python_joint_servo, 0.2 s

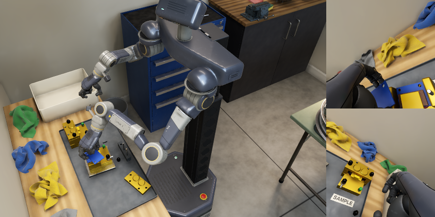R joints 84 51 -87 128 33 -87 41, 413 -277 206, 1 0 -100, 99 -17 1, 25, tips 16 19 107, 16 75 108, 6 43 74, -10 40 66, -21 39 60. L joints 7 53 -70 84 12 -98 72, 529 19 145, -2 9 -100, -97 -26 0, 48, tips 15 -14 124, 23 -76 125, 6 -76 125, -10 -42 56, -22 -42 51. Torso joints 646. Base. Camera 638 915 1272, -34 -62 -71, -88 48 0
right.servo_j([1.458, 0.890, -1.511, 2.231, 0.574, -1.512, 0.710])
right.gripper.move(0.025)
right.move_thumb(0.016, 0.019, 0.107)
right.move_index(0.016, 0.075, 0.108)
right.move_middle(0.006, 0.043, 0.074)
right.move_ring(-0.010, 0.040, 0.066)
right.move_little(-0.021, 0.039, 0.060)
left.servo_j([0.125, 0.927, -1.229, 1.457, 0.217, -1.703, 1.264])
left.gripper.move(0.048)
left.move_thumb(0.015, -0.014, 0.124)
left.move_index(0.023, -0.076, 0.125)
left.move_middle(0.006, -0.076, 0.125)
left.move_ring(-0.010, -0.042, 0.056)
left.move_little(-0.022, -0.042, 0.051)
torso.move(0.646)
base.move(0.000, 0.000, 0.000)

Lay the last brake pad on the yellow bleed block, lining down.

right.servo_j([1.458, 0.889, -1.512, 2.231, 0.573, -1.511, 0.710])
left.servo_j([0.092, 0.948, -1.259, 1.442, 0.263, -1.579, 1.127])
left.gripper.move(0.033)
left.move_thumb(0.018, -0.048, 0.115)
left.move_index(0.022, -0.059, 0.121)
left.move_middle(0.005, -0.059, 0.120)
left.move_ring(-0.010, -0.042, 0.057)
left.move_little(-0.021, -0.041, 0.052)
